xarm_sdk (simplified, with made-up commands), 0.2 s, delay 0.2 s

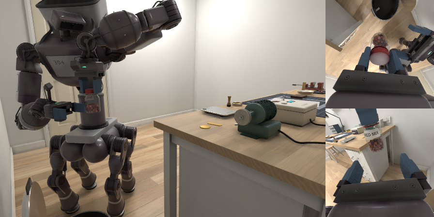R 525 179 823, 20 98 0, 98 -20 -1, 94. L 534 270 911, 0 0 -100, -14 -99 0, 44. Camera 1246 645 1005, -97 -13 -22, -13 99 -1
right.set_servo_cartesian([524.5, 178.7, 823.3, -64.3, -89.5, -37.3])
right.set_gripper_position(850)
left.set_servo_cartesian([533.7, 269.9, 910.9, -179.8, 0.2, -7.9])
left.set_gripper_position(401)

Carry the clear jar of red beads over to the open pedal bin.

right.set_servo_cartesian([524.5, 178.6, 823.1, -65.1, -89.5, -36.4])
left.set_servo_cartesian([541.7, 237.7, 894.0, -180.0, -0.2, -14.8])
left.set_gripper_position(311)
